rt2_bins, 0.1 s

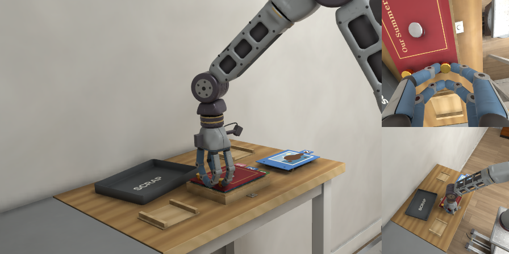R 756 176 57, 0 0 -100, -98 19 0, 15, tips 19 -15 146, 18 16 146, -18 5 143, -18 -6 143. Base. Camera -68 998 492, 72 -65 -24, -68 -73 -6

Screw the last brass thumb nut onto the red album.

0 131 126 129 128 128 82 255 128 128 128 128 128 128 128 128 128 128 128 128 128 128 128
